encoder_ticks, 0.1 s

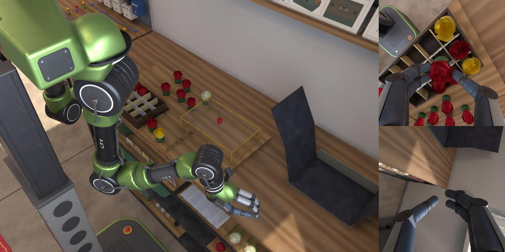R joints 58 -16 138 0 -110 0, 281 -536 247, 42 -66 -62, 33 -52 79, 13, tips 0 -15 146, 12 14 146, -12 14 147. L joints 20 -5 112 -17 -71 -155, 455 391 127, 0 0 -100, 70 71 0, 39, tips 0 28 145, 12 -29 146, -12 -28 147. Torso joints 780. Base. Camera -203 -835 1164, 46 53 -71, 74 -68 -3
2707,1862,3622,2050,795,2044,13,0,-15,146,12,14,146,-12,14,147,2280,1996,3321,1858,1241,290,39,0,28,145,12,-29,146,-12,-28,147,780,0,0,2048

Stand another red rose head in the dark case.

2707,1862,3622,2050,795,2044,12,0,-15,146,12,14,146,-12,14,147,2281,1994,3298,1859,1266,291,25,0,21,144,12,-22,145,-12,-22,145,780,0,0,2048
